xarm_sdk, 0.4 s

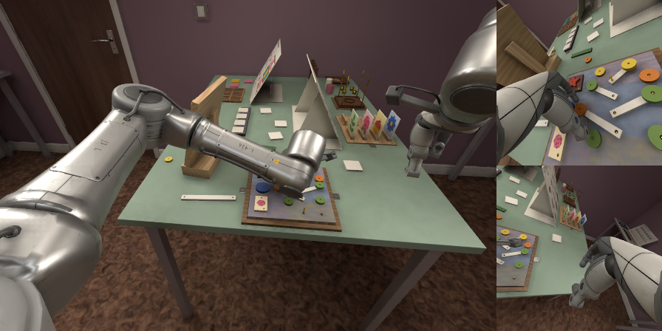R 604 -118 242, 0 0 -100, 98 -18 0, 24, tips 15 23 122, 17 79 124, 6 47 80, -11 43 71. L 661 153 37, 0 0 -100, -68 -74 0, 20, tips 16 -25 122, 17 -77 124, 7 -47 80, -11 -43 71. Base. Head 23 37. Camera 136 34 527, 73 31 -61, 39 -92 0
right.set_servo_cartesian([603.8, -117.6, 242.4, 179.9, 0.2, 79.7])
right.set_gripper_position(199)
right.move_thumb(15.1, 22.7, 122.2)
right.move_index(17.0, 79.0, 123.6)
right.move_middle(6.3, 47.3, 79.8)
right.move_ring(-10.7, 43.5, 70.9)
left.set_servo_cartesian([661.4, 152.8, 36.8, 179.9, 0.0, -42.7])
left.set_gripper_position(167)
left.move_thumb(15.5, -25.2, 122.0)
left.move_index(17.0, -77.0, 123.7)
left.move_middle(6.6, -46.6, 79.8)
left.move_ring(-10.5, -43.4, 70.8)
base.move(0.0, 0.0, 0.0)
head.move(22.7, 37.2)

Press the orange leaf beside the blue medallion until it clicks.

right.set_servo_cartesian([604.0, -117.8, 242.3, 179.9, 0.2, 79.7])
right.set_gripper_position(198)
right.move_thumb(15.5, 23.3, 122.2)
right.move_index(17.1, 78.4, 123.6)
right.move_middle(6.2, 46.9, 79.0)
right.move_ring(-11.2, 43.2, 70.1)
left.set_servo_cartesian([662.7, 155.6, 45.8, 179.9, 0.1, -42.6])
left.set_gripper_position(107)
left.move_thumb(16.5, -30.2, 122.0)
left.move_index(18.1, -72.0, 123.8)
left.move_middle(6.6, -46.6, 80.1)
left.move_ring(-10.5, -43.1, 70.4)
base.move(0.0, -0.1, 0.0)
